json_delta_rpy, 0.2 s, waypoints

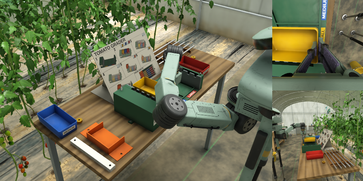R 581 -12 109, 6 0 -100, -100 0 -6, 2. Base. Camera -1 949 957, 51 -62 -59, -77 -63 0

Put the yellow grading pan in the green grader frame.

{"arm": {"position": {"x": 1.4, "y": -0.1, "z": -18.0}, "rotation": {"roll": 0.2, "pitch": -1.8, "yaw": 0.0}, "grip": 0.00}}
